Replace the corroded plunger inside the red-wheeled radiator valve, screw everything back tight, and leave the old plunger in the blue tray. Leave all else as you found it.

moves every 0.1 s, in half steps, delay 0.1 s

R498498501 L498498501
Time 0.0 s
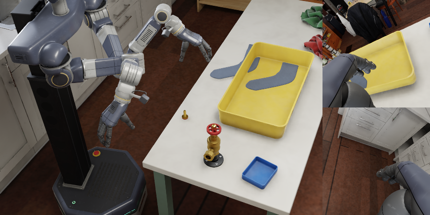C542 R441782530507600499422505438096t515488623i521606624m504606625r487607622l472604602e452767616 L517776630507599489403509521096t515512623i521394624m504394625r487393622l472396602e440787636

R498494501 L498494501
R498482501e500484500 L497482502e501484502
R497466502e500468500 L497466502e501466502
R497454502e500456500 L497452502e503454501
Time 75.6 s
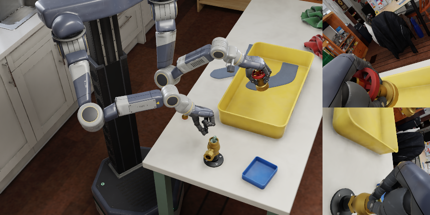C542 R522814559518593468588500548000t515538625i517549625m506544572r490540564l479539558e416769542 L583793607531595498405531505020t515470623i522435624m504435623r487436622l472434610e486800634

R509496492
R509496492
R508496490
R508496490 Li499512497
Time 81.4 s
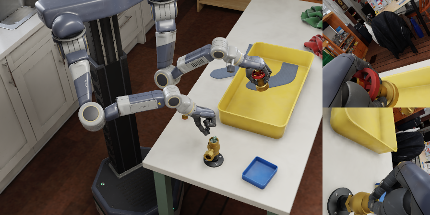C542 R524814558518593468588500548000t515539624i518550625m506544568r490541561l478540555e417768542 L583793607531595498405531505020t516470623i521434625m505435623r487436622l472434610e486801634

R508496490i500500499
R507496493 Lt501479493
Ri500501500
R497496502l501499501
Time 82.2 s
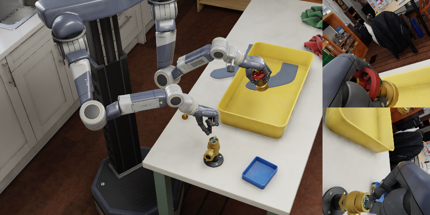C542 R525810556518593468588500548000t514539624i518550625m506544569r490541562l479540556e419766541 L583793607531595498405531505020t515470623i521434625m505435623r487436622l472434610e486801634

R497470499
R500470500t500503498i500502500r500500501
R503478498t500499499i499506501m500500501l500500501
R507490493t500491500i499515502m500500503r500500502l500500502
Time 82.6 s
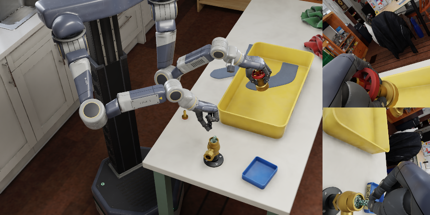C542 R525804556518593468588500548000t514538624i518550625m506544570r490541562l479540556e419763539 L583793607531595498405531505020t515470623i521434625m505435623r487436622l472434610e486801633

R509496489t500486500i498523502m500500504r500500502
R509498489i497522501r500500502l500500502
R509498492i498512499r500500502
R507498493t500498500i499502498
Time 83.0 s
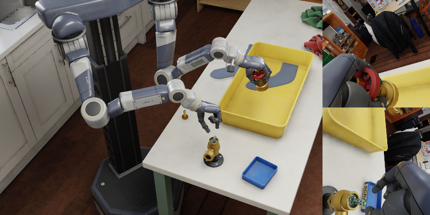C542 R528803553518593468588500548017t514525624i515571627m506544574r490541565l479539559e421761540 L583793607531595498405531505020t515470623i521434625m505435623r487436622l472434610e486801633

R502498496
hold
Rt501501500
hold
Rt501502500i500497500
R491500508t500503500
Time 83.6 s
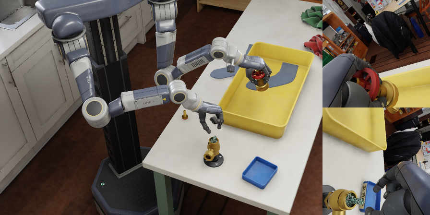C542 R529803552518593468588500548017t515525624i515570626m506544574r490541566l478539559e422761540 L583793607531595498405531505020t515470623i521434625m505435623r487436622l472434610e486801633

R484498516i500496500
R479498519i500496500
R478498517t500502500i500496500
R479498516i500496500
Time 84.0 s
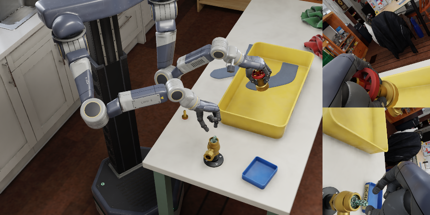C542 R526803556518593468588500548012t515528624i515566626m506544574r490541566l478539559e420762540 L583793607531595498405531505020t515470623i521434625m505435623r487436622l472434610e486801633

R479498519t500503500i500496500e491498497
R479500519i501496500
R479498516t500503500i501496500
R482500517t500503500i501496500
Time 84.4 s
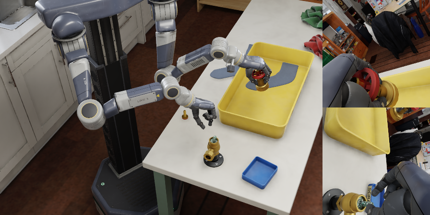C542 R522803559518593468588499548007t515531624i516561626m506544574r490541566l478539559e417763539 L583793607531595498405531505020t515470623i521434625m505435623r487436622l472434610e486800634

R486500514i500496500
Rt500503501i500496500
R495498503t500503501i500495500
Rt499504500i500495499
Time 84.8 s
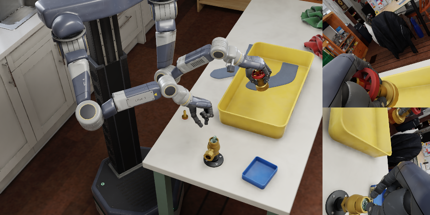C542 R520804561518593468588500548001t515534624i516556626m506544574r490541566l478539559e416764539 L583793607531595498405531505020t515470623i521434625m505435623r487436622l472434610e486801634

Rt499506500i500496499
Rt500506500
Rt500505500
Rt500502499i500498500
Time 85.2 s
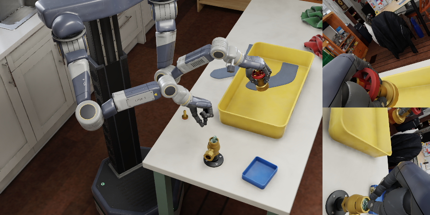C542 R520804561518593468588500548000t515539625i516552626m506544574r490541566l478539559e416764539 L583793607531595498405531505020t515470623i521434625m505435623r487436622l472434610e486801634

Rt501507498i501493498m500500499r500500499
Rt501511496i502488496m500500497r500500497l501500497
Rt501509497i502491497
Rt501504499i501495499m500500497r500500497 Lt503479493i499513496m500504498
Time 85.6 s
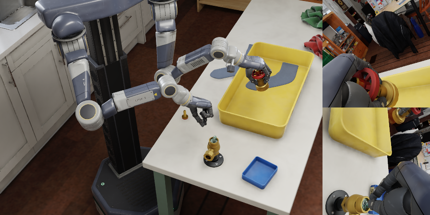C542 R520804561518593468588500548000t515541624i517551625m506544572r490541564l479540558e416764539 L583793607531595498405531505020t515470623i521434625m505435623r487436622l472434610e486801634

Rm500500497r500500497l500500498
R498510501m500500497l500501498
R497520502i500498499r500501499 Lt503478492i499514496
R497526502t500504499i500501500m500500501r500500501l500500501 Lt503477492i499515496m500505498
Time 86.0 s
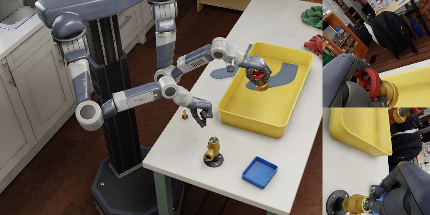C542 R520805561518593468588500548000t515539625i517550625m506544569r490540561l479540555e416764539 L583793607531595498405531505020t516470623i521434624m505435623r487436622l472434610e486801634

R497528499t500503499m500500503r500500503l500499503
R497530499i500502500m500500504r500500504l500499503
R498528501t500503499m500500503r500500503l500499503
R502520499m500500502r500500502 Lt502478492i499514496m500504498
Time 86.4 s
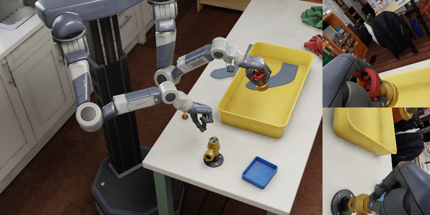C542 R520812561518593468588500548000t515539625i517550625m506544572r490541564l478539557e415767541 L583793607531595498405531505020t516470623i521434624m504435623r487436622l472434610e486801634

R504510495m500500502
R506502491r500500501
R509498492
R509496492
